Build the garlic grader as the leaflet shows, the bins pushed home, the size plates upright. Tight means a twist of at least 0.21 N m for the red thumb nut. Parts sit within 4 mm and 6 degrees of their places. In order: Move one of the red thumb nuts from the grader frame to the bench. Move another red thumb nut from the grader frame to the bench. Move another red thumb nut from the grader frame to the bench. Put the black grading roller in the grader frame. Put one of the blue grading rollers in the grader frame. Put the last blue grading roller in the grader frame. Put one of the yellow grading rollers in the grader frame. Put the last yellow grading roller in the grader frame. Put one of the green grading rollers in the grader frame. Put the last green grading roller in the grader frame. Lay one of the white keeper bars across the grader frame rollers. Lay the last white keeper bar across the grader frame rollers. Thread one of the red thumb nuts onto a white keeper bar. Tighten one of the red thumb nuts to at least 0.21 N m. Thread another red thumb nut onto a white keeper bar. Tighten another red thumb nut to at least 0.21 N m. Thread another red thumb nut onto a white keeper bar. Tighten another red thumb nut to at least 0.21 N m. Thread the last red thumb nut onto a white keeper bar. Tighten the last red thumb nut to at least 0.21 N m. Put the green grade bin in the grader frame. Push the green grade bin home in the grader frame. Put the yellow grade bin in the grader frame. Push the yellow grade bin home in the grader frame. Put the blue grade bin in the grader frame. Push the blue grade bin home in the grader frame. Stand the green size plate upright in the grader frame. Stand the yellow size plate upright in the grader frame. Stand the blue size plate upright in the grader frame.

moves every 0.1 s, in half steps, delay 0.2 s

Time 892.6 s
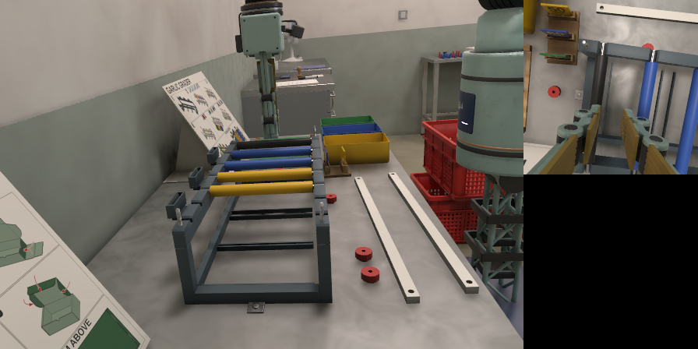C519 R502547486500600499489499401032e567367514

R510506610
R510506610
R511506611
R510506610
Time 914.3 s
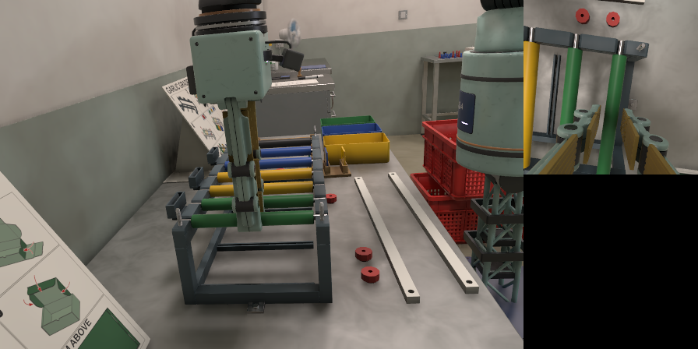C519 R492555385500600500489500401032e567414456

R555464555500540500500
R572478572500554500500
R581484578502560499500
R583494581502562496500
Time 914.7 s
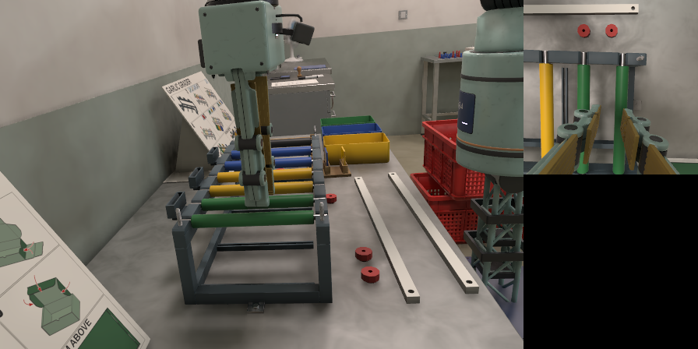C519 R497546391499600499474499403032e572401461

R583494581502560496500
R583496581502560496500
R584498578504562495500
R582500580504562495500
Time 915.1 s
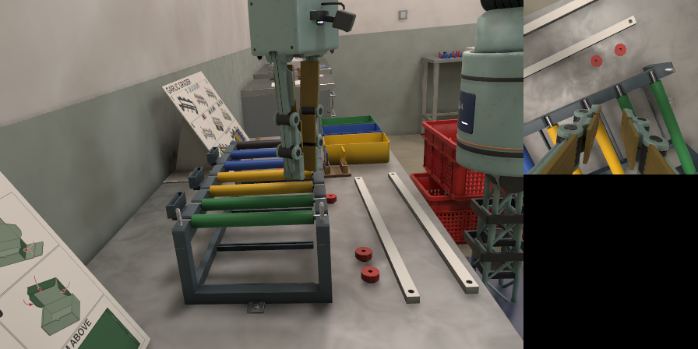C519 R514544408498600498435497424032e581381469

R582502580504562495500
R583506581504562495500
R581510578504560495500
R573516571504554495500
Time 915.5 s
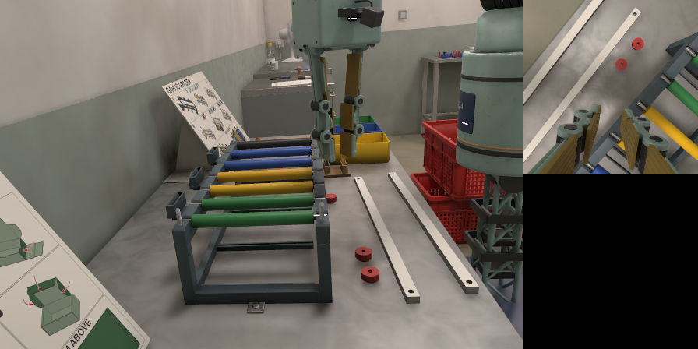C519 R532544424498600498408497460032e589368477

R561522560504546495500
R540528540502530496500
R523528523502516496500
R511518509
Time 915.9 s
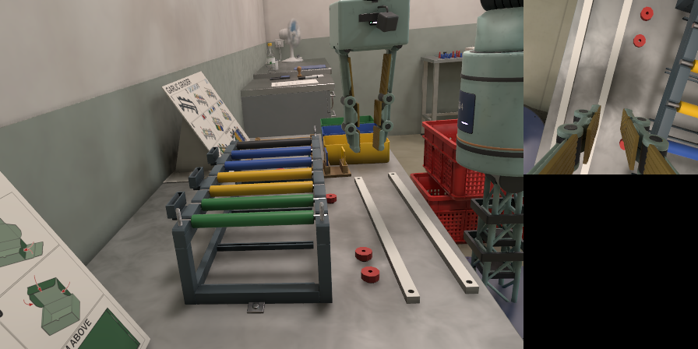C519 R547547439498600499400498499032e593361482

R503508501503502498500
hold
hold
R499516498
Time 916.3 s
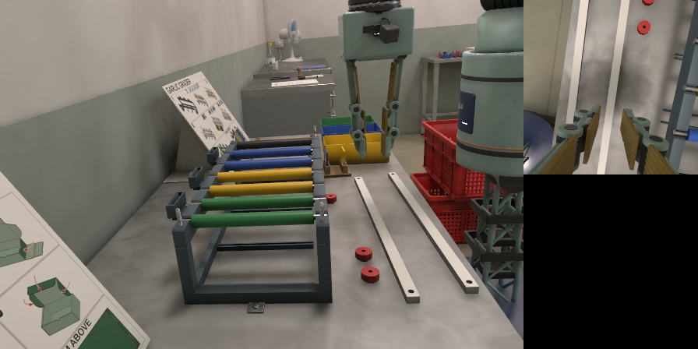C519 R551551443499600499400500507032e592362481

R500536493
R498560487
R497574482
R497582482
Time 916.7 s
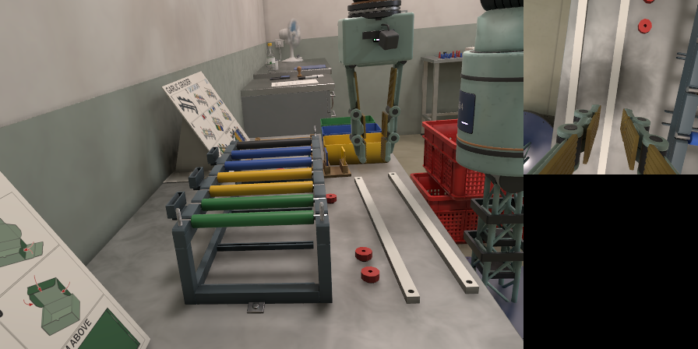C519 R550554442500600500400500507032e591365479

R499582484
R499570491
R499556496
R500542500
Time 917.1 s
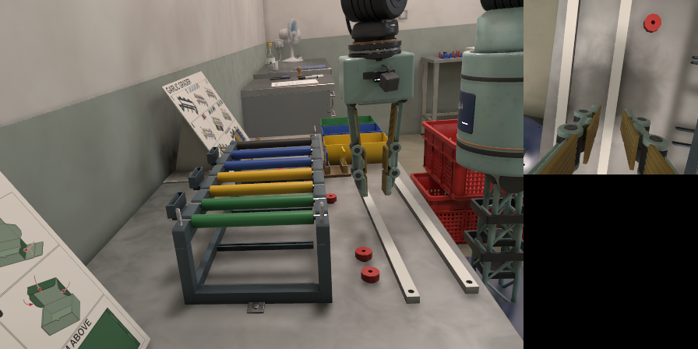C519 R550571438501600501400501507032e584378470

R500530500
R500518500
R500510500
hold
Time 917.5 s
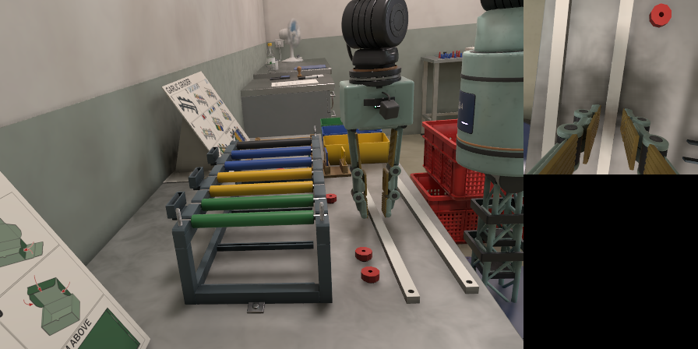C519 R550581438500600501400500507032e580386466

hold
hold
R500500500500500500477
hold
hold
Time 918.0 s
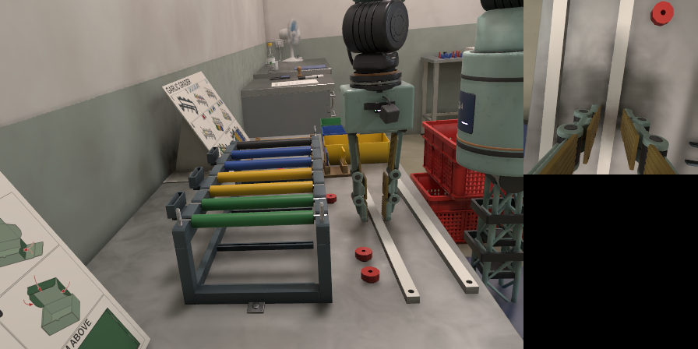C519 R550582438500600500400500507032e579387466

hold
hold
hold
R500476500
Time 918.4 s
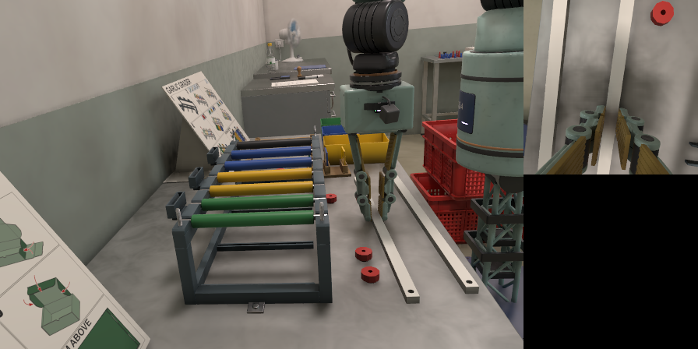C519 R550582438500600500400500507017e579387466

R500450500
R501420502
R500404500
R496392501
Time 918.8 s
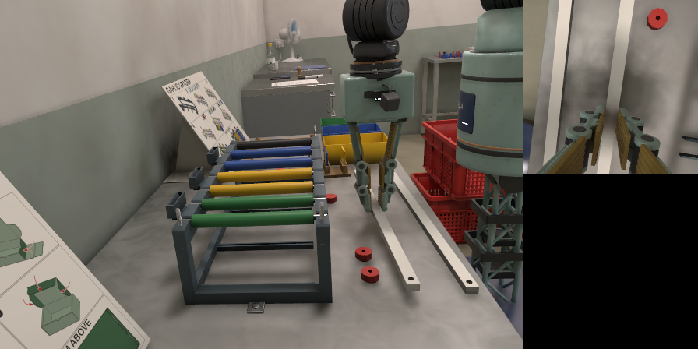C519 R550575438499600500400499507017e581383467

R486392500
R462404505
R437416507501502497500
R415436510
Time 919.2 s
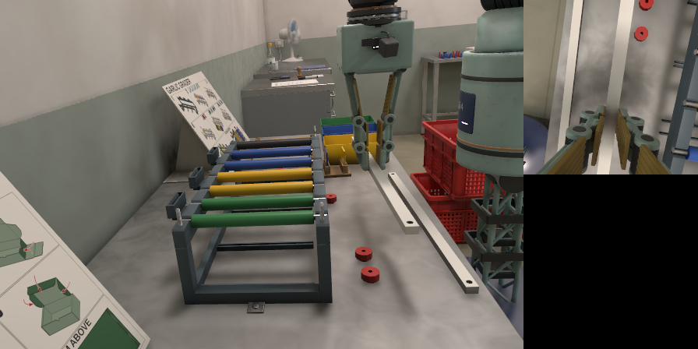C519 R548553438499600500400499507017e590367477

R402452510500502500500
R393468511
R390476513
R388484514499502503500
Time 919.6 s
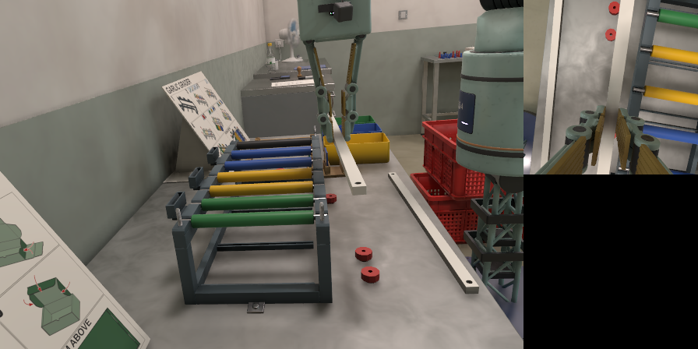C519 R530540440501600500400501508017e588363486

R390492513
R390496513501502504500
R390498513
R388502514499502506500
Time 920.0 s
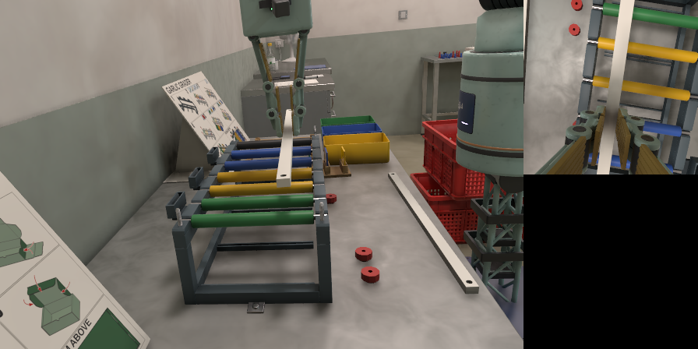C519 R507537443502600500400502509017e577369490

R390508513
R403512511498502504500
R418518508
R446526506
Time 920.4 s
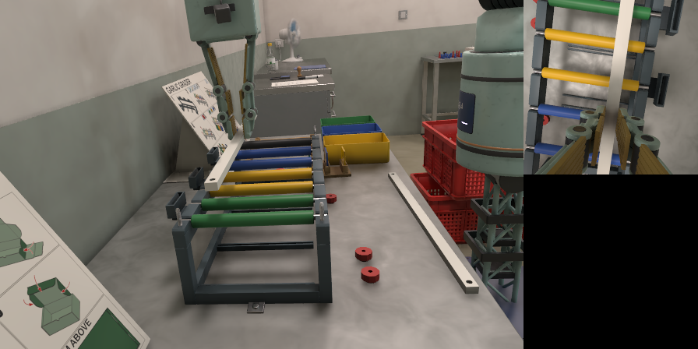C519 R484537446502600500401502510017e565380492

R471528503
R488518501
hold
R502502499
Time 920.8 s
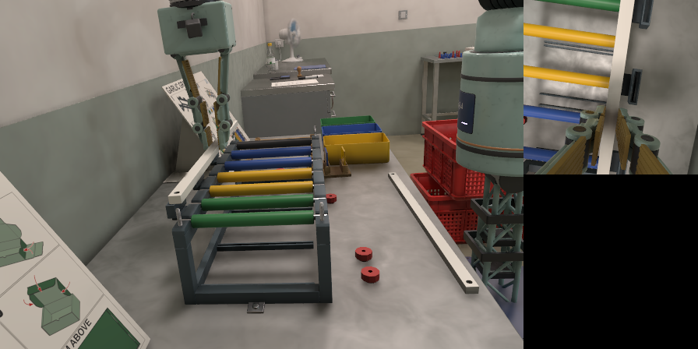C519 R473542447501600500401501510017e557389493

hold
hold
hold
hold
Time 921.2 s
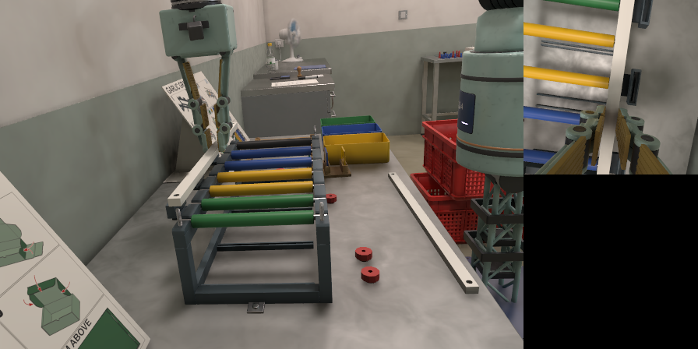C519 R473542447500600500401500510017e557389493

R498504501
R497506499
R499508498
R500506500
R500508500
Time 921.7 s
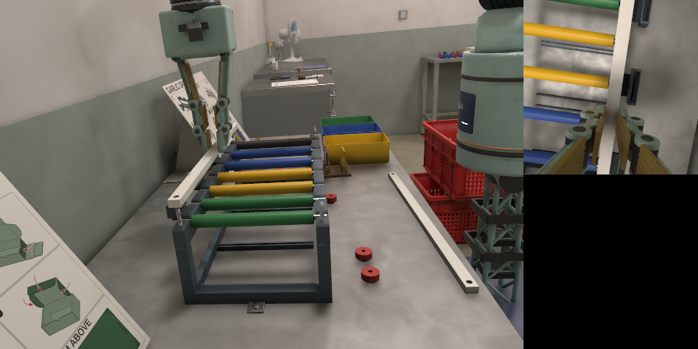C519 R473543447500600500401500510017e557390493

R500510500
R500514500
R500516500
R500518500
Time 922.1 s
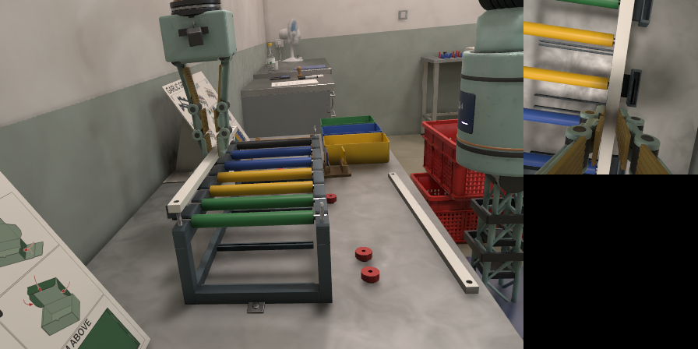C519 R473545447500600500401500510017e556391493

R500518500
R500514500
R500510500
R500506500
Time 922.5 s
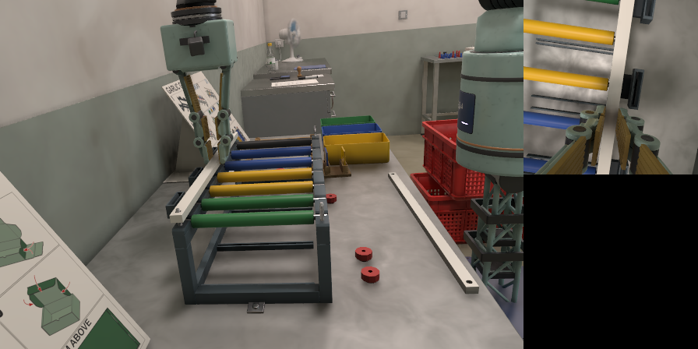C519 R473549447500600500401500510017e555393492

R500504500
R500502500
hold
hold
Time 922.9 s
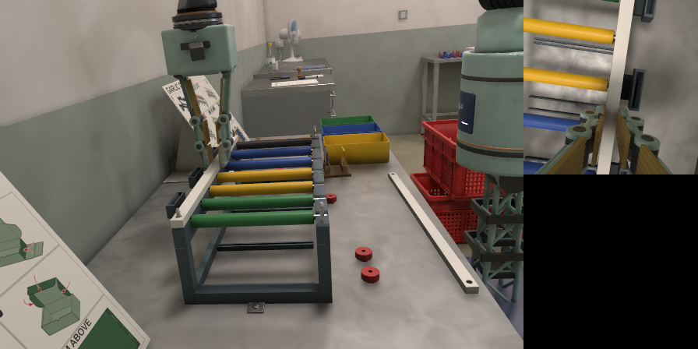C519 R473551447500600500401500510017e555394492

hold
R500502500500500500510
R500500500500500500508
hold
hold
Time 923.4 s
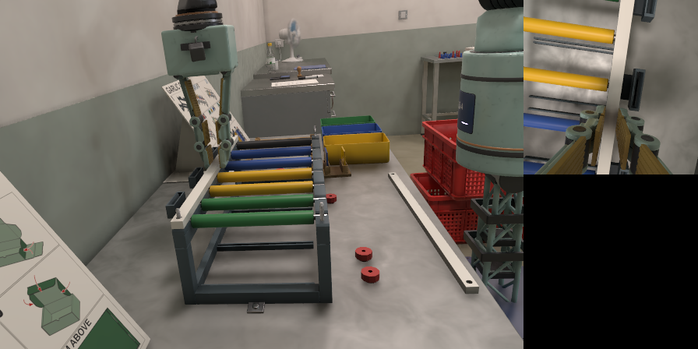C519 R473551447500600500401500510019e555394492

R500488500
R500468500
R519456499
R553462500
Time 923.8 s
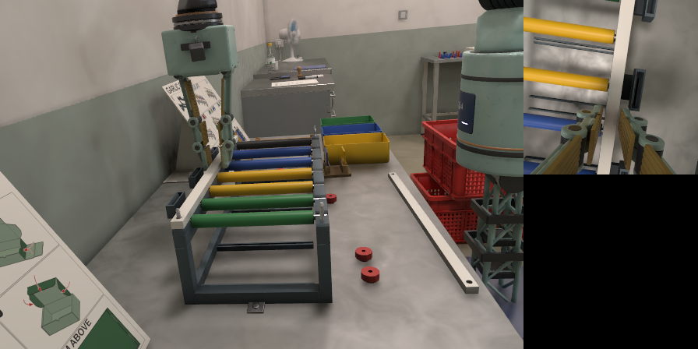C519 R473550447500600500401500510025e555393492

R585476500
R601488498
R607496496502498499503
R608500498
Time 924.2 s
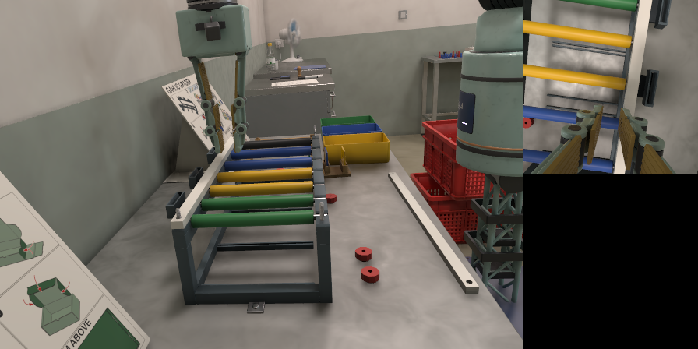C519 R483543447499600499401499510025e562383493

R609500500
R607502499
R608504498
R608504498501498494500
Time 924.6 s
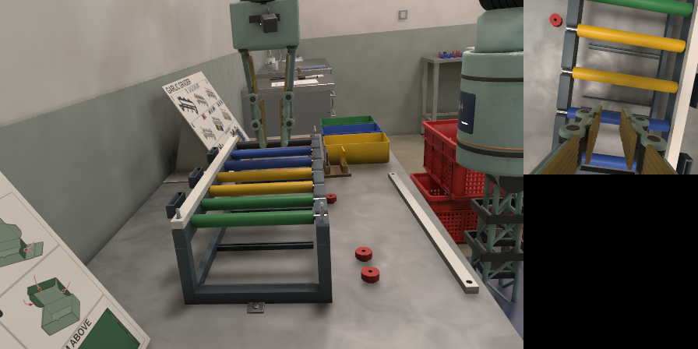C519 R505542446498600500400498510028e574371491

R608504498
R607506499
R605506498502498496503
R607508499
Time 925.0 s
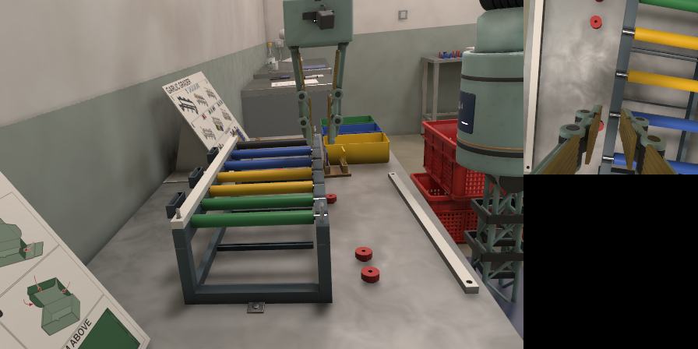C519 R528543446498600499400498509028e585363489

R607510499501498497504
R605512498
R598514498
R585518500501500494500
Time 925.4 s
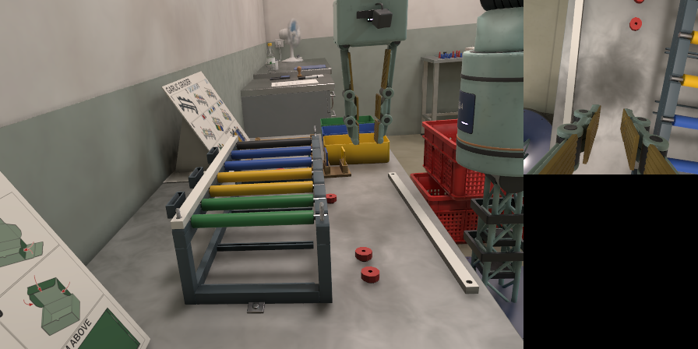C519 R551545446498600500400498508032e596358485

R566520500
R543522499
R520518498
hold
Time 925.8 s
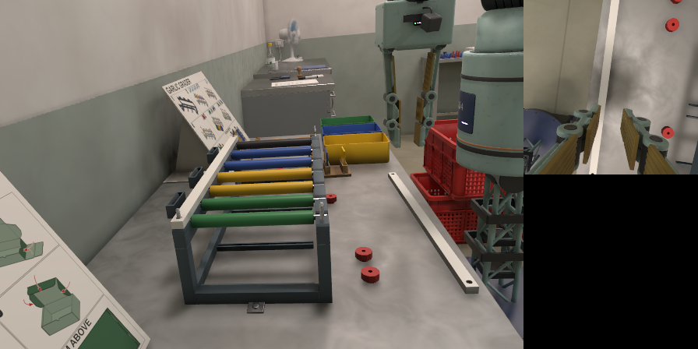C519 R569548445498600500400498507032e603356480

R500502500
hold
hold
R499518496
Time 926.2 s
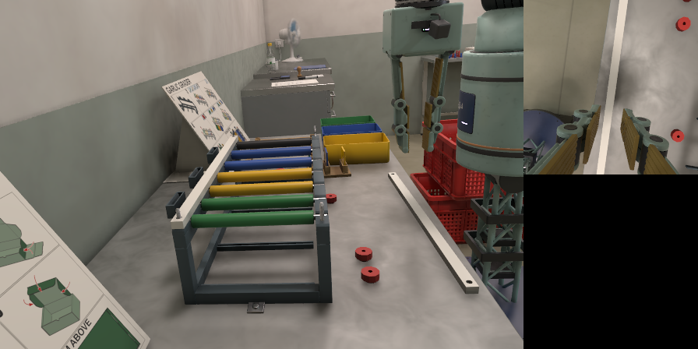C519 R572551445500600500400500508032e603357478

R500536493
R501562487
R501574484
R500582483
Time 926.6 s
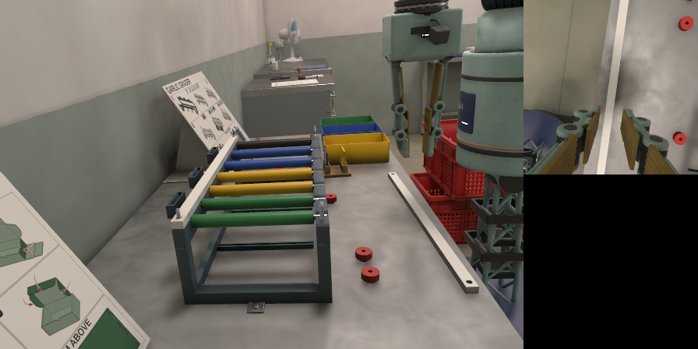C519 R572554444500600500400500507032e601360476

R499580484
R500570490
R501558494
R500542500
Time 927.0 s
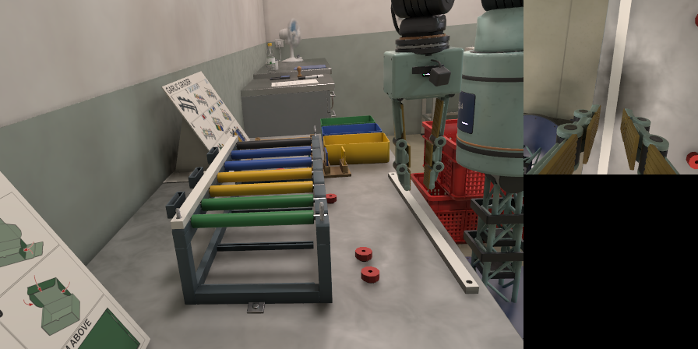C519 R572571441501600501400501508032e594373466

R498528501
R500516500
R500510500
R500504500
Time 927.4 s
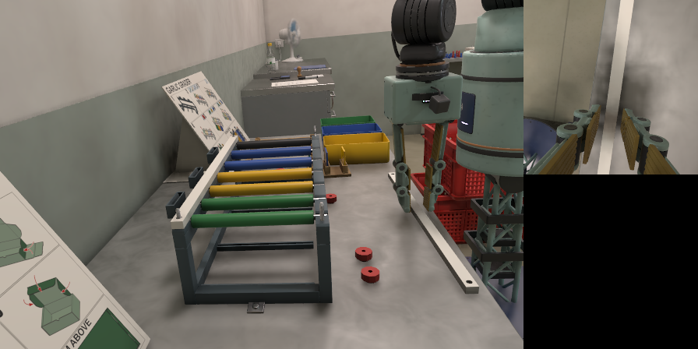C519 R572581441500600500400500507032e590381461

hold
hold
R500500500500500500477
hold
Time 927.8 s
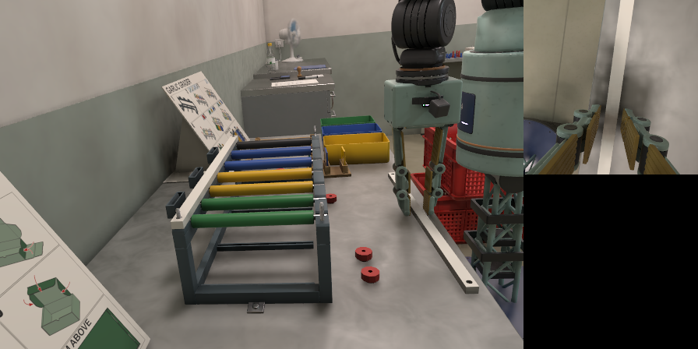C519 R572582441500600500400500507032e589382460

hold
hold
hold
hold
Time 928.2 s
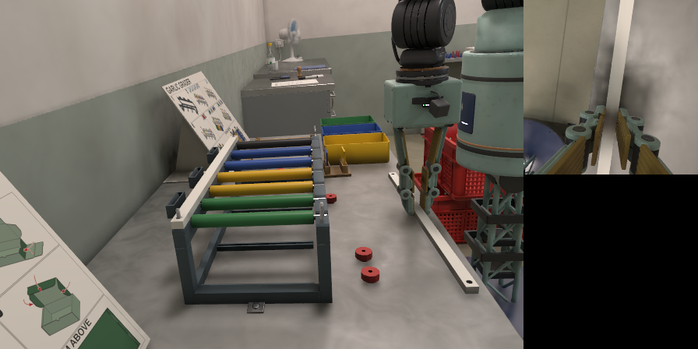C519 R572582441500600500400500507017e589382460

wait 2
R500478500
R497456499
R484432501
R467424501
R445422502
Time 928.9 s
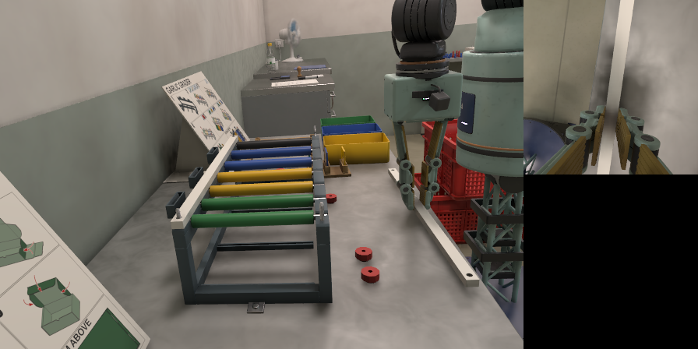C519 R572578441500600500400500507017e591379462

R430428500500502500500
R418436501
R415438500
R414440499499502503500
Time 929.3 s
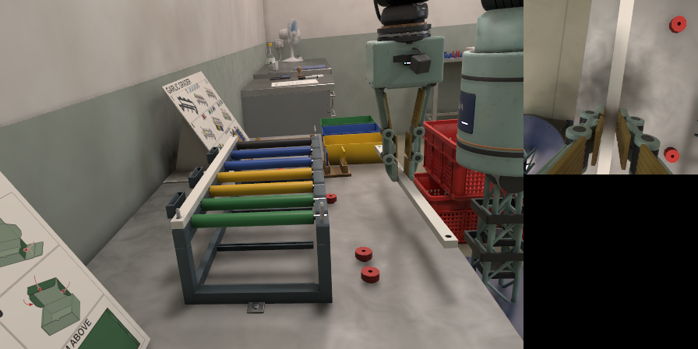C519 R561562441500600500400500508017e592368473

R413442502
R413446502499502503500
R413450502501502502500
R420462500501502502500
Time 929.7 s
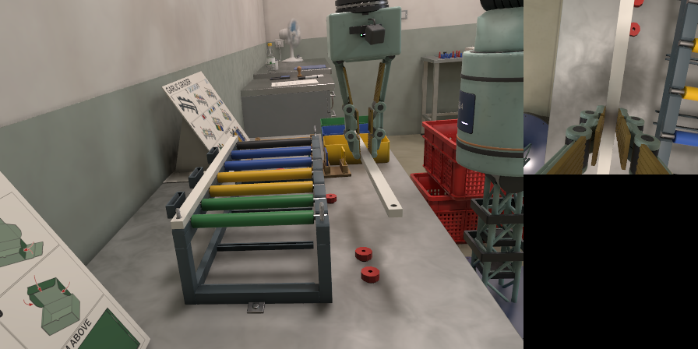C519 R543549441501600500400501509017e589364482

R430476500499502503500
R451498500
R473514499
R490516500
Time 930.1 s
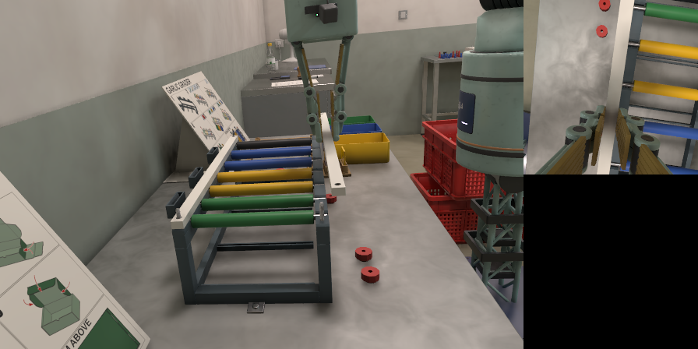C519 R526540441502600500401502510017e584365487

R498506501
hold
R502500499
hold
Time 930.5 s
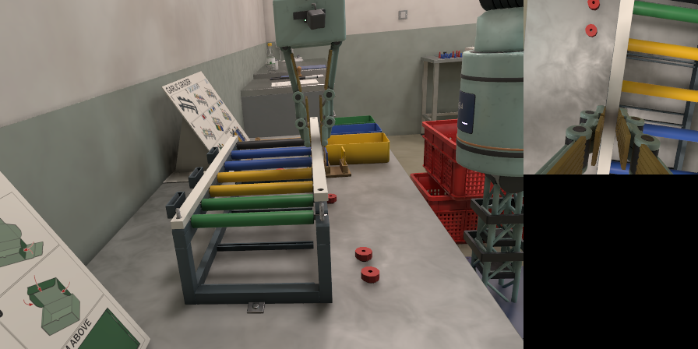C519 R523542441500600500401500510017e582367487

hold
hold
R499504503
R499508503
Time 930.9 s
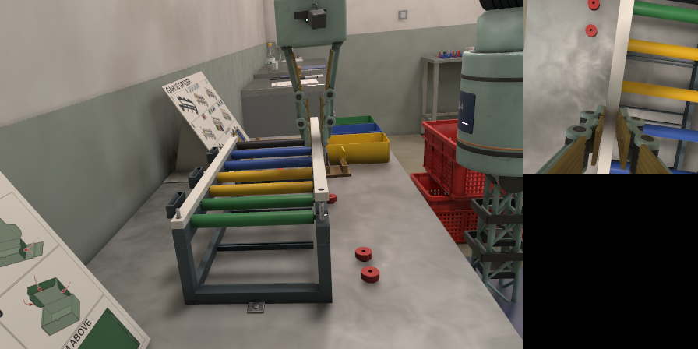C519 R523542441500600500401500510017e582367487

R500508500
R500506500
R500508500
R500512500
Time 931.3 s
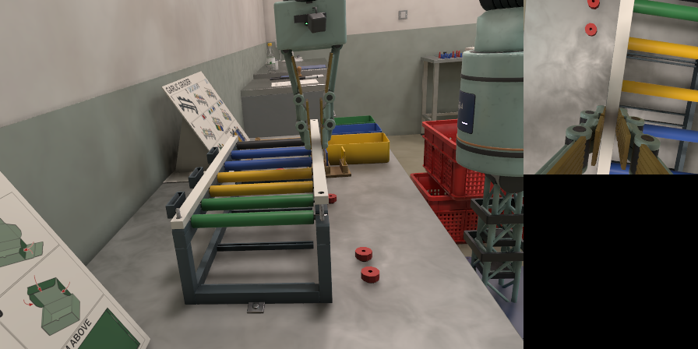C519 R523544441500600500401500510017e582367486

R500514500
R500516500
R500518500
R500518500
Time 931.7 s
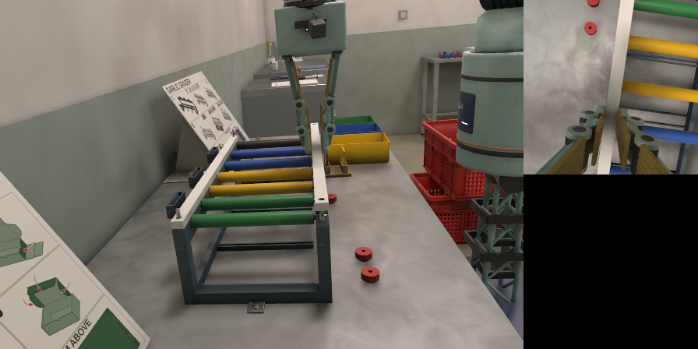C519 R523546441500600500401500510017e581369486

R500514500
R500510500
R500506500
R500504500
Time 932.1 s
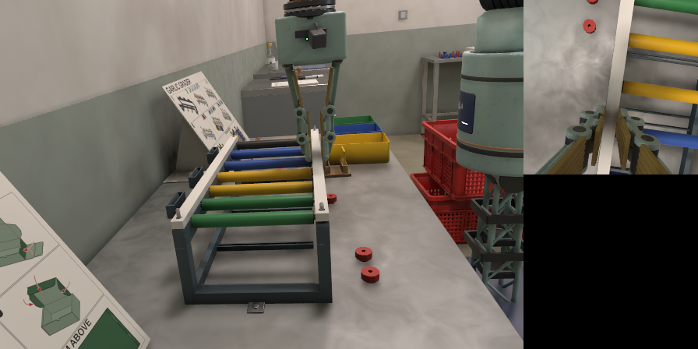C519 R523550441500600500401500510017e579371484

hold
hold
R500502500500500500510
R500502500500500500508
hold
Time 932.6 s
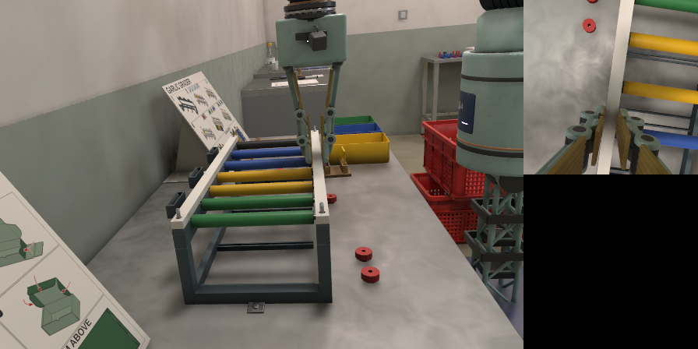C519 R523551442500600500401500510017e579371484

hold
R500486500
R500464500
R503442493500492500500
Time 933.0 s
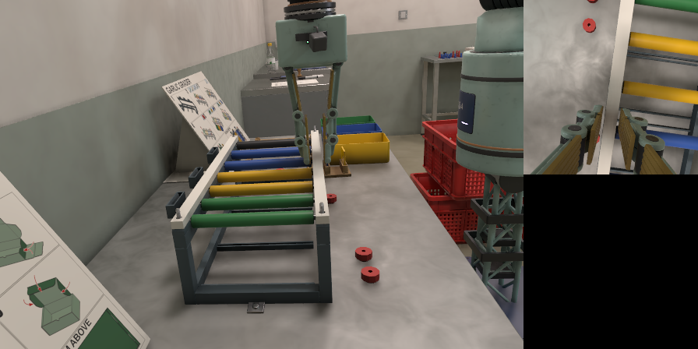C519 R523551442500600500401500510025e579372484

R506436484500476500500
R508452470500458500503
R513480462502442499500
R513504455502432499504
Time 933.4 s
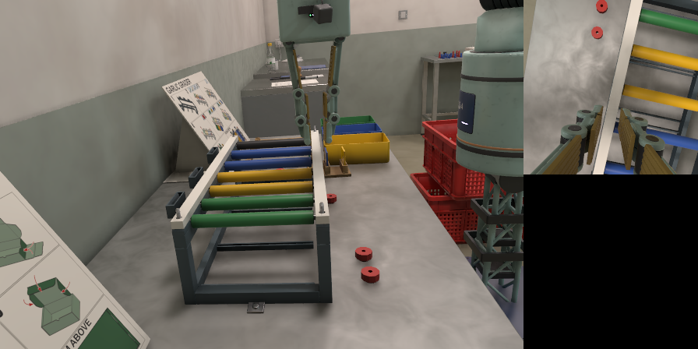C519 R523539439499600499400499499025e583366487

R515516451502430499500
R514518454500430500500
R514518454498430501500
R514520454497430499504
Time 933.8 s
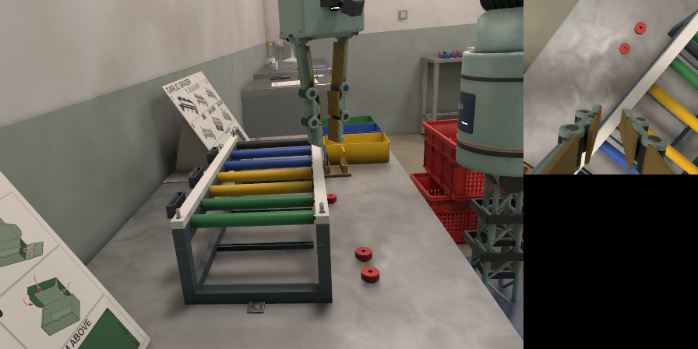C519 R526540430500600501413501452029e586367482

R515522455499430498500
R514524454499432498500
R516524453498432501500
R515530455498430501504
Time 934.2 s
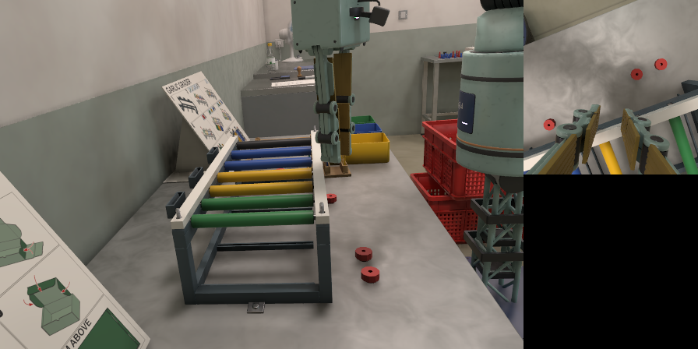C519 R529544420500600501449501414033e587371475

R516536453497430499500
R514542454497432499500
R515552455497432499500
R514562456498436501500
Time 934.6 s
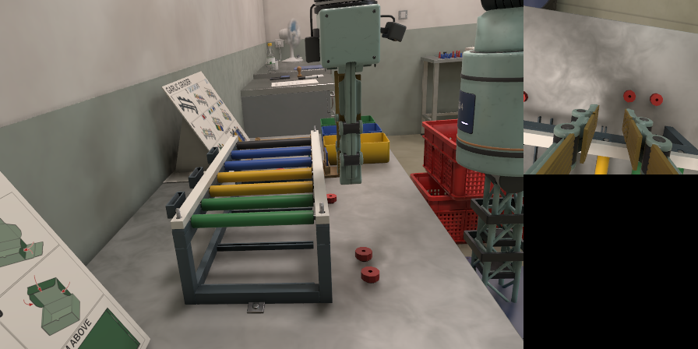C519 R532551410500600501498501400037e587377467

R510572466498448501500
R507568478498466501503
R504554488497482499500
R502532496
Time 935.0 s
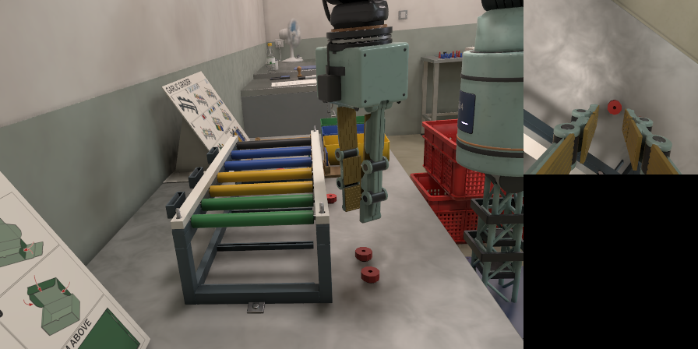C519 R535564402500600501539501408037e586388458

R500512500
hold
hold
hold
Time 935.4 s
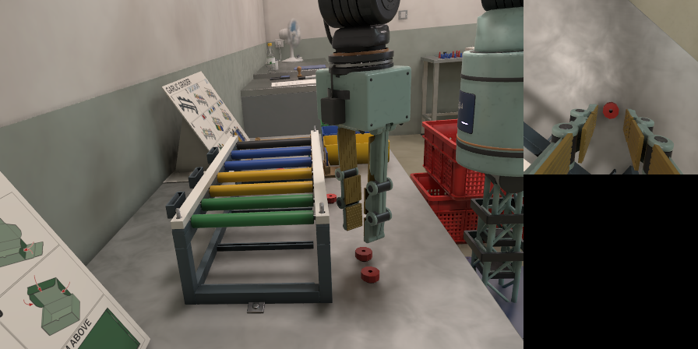C519 R535570401501600500544500410040e584393455

hold
hold
R500516500
R500530500
R500542500
